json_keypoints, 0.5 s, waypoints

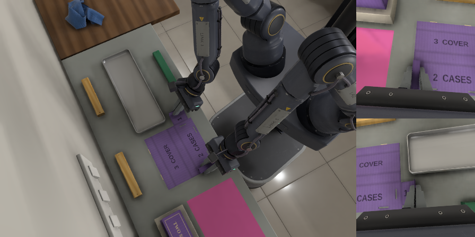R 431 -190 26, 50 -7 -87, -21 -98 -4, 1. L 477 32 17, 51 -10 -86, -20 -98 0, 15. Base. Camera 678 135 1021, -22 -28 -93, -78 62 0
{"right": {"points": [371.2, -182.6, 129.6, 433.1, -180.0, 26.2, 428.7, -201.0, 25.3]}, "left": {"points": [415.9, 44.1, 119.7, 473.1, 14.8, 16.9, 480.1, 49.4, 16.9]}, "base": [0.0, 0.0, 0.000]}

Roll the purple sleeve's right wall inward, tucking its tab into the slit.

{"right": {"points": [381.1, -134.8, 137.2, 437.9, -157.8, 33.4, 433.2, -179.5, 38.1]}, "left": {"points": [415.6, 45.1, 110.9, 472.0, 18.0, 7.3, 478.1, 49.2, 7.4]}, "base": [-0.1, -0.3, 0.000]}
